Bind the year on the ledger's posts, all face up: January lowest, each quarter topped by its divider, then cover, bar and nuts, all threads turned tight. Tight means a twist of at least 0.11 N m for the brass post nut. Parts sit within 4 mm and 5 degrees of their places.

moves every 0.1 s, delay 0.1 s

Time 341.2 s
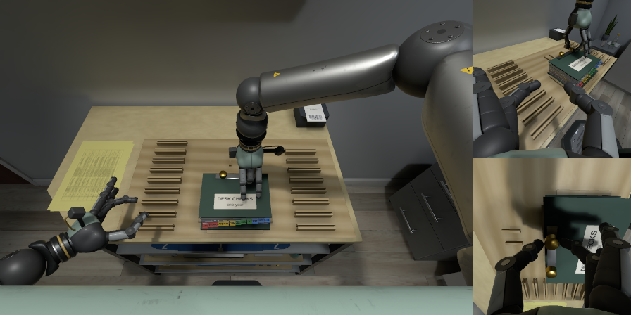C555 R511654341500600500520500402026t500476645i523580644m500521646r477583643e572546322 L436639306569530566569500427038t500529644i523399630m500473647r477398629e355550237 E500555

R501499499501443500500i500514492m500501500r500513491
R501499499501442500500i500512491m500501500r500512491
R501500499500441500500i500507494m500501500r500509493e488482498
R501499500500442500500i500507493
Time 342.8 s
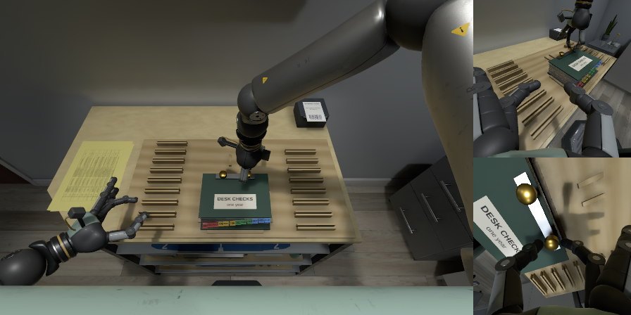C555 R512654342500600500533500594028t500476645i523603629m500522646r477602629e558526319 L436639306569530565569500427038t500529644i523399630m500473647r477398629e355550237 E500555

R501500499500520500500e511514504
R501500499500534500500t500505500m500496500
R502499500500546500500t500501500m500499500e517519504
R502499499500552501500t500506498i500498502m500491497r500498502
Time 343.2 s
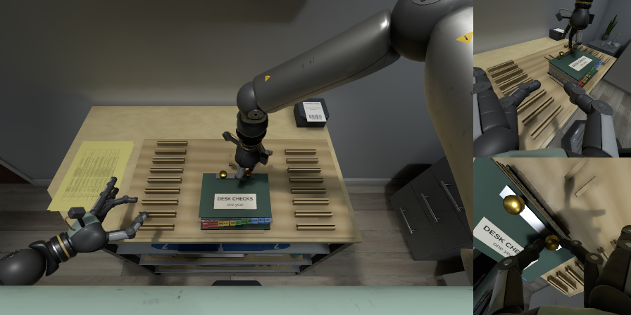C555 R512654342500600500566500575022t500479645i523603629m500519647r477602629e562530320 L436639306569530565569500427038t500529644i523399630m500473647r477398629e356550238 E500555

R502500499500553500500t500513495i500495505m500482493r500495504
R501500499500553500500t500518492i500494505m500476489r500494505
R501499499500554500500t500517493i500493505r500494505
R501499499500553500500t500517493i500494505m500476490r500494505
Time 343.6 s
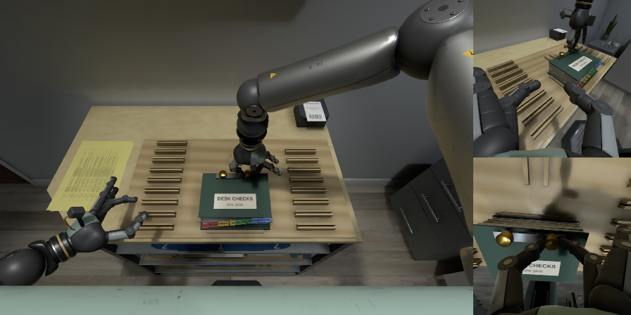C555 R512654342500600500600500504019t500480645i523598634m500517646r477598634e568538321 L436639306569530566569500427038t500529644i523399630m500473647r477398629e355550237 E500555

R501499498500553500500i500493505r500494505e506513501
R501499498500554501500i500493504r500494504
R501499498500553501500i500494504r500496503
R501499498500553500500i500493504r500497502e502511500
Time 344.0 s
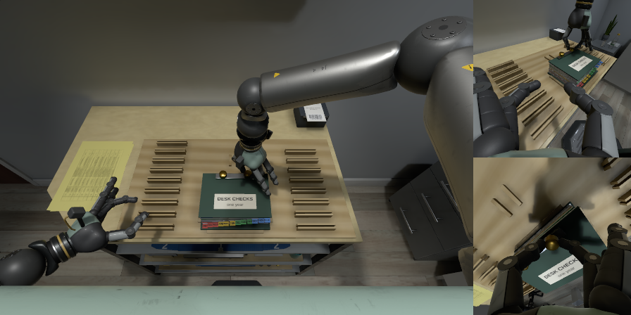C555 R512654341500600500572500431018t500480645i523589640m500517646r477590639e572544321 L436639306569530565569500427038t500529644i523399630m500473647r477398629e356550237 E500555

R500499498500554500500i500493504r500497502
R500499499500554500500i500495503r500499501e502509501
R500499499500553501500i500496502r500499501
R500499499500552501500
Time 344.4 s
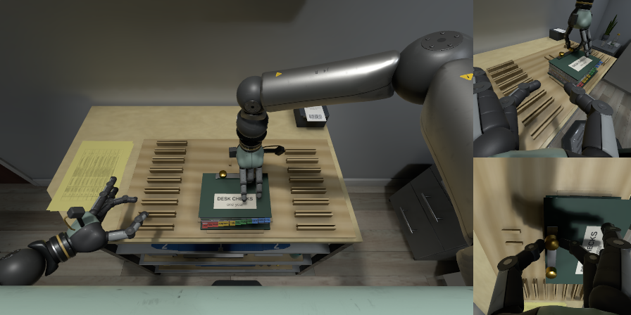C555 R511654341500600500500500400019t500481645i523582643m500517646r477589640e574549321 L436639306569530566569500427038t500529644i523399630m500473647r477398629e355550237 E500555

R500499499500554500500r500500499
R500499499499553500500e499508500
R500499500500551500500i500498501m500476489r500499500e498500500
R500499500500533500500r500494503
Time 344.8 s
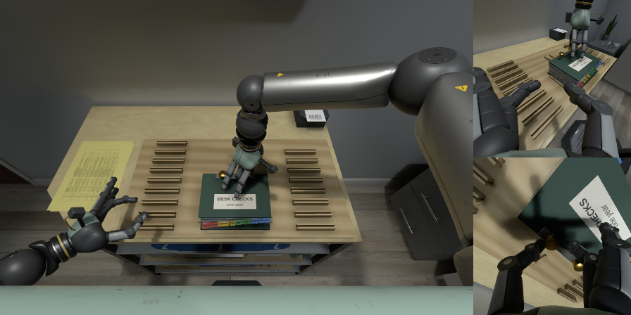C555 R511655341500600499428500431018t500481645i523580644m500517646r477587640e575555321 L436639306569530566569500427038t500529644i523399630m500473647r477398629e355550237 E500555

hold
Ri500499500r500494503
Rr500495502
Rt500514495m500481492
R500499499501498500500t500505498m500492497r500501500
